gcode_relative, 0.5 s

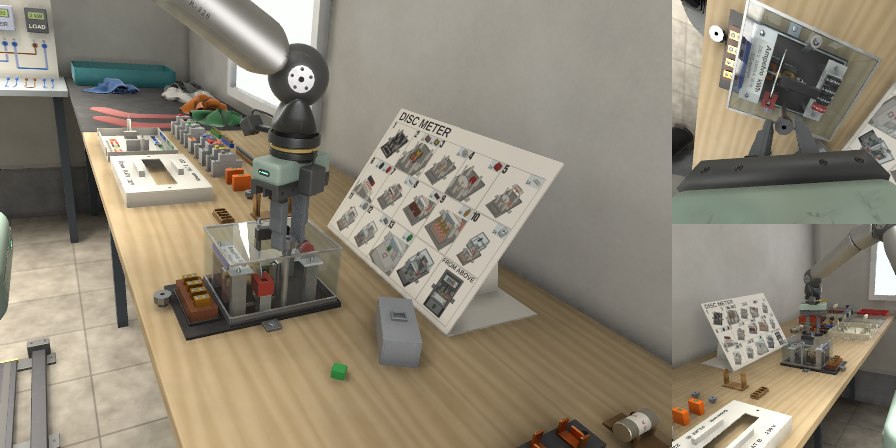R 505 -263 128, 0 0 -100, 90 43 0, 31. Base. Camera 229 -834 414, 49 79 -38, 87 -49 10

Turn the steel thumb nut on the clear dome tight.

G91 G1 X0.0 Y0.0 Z0.0 A0.0 B0.0 C-5.2 S14.7
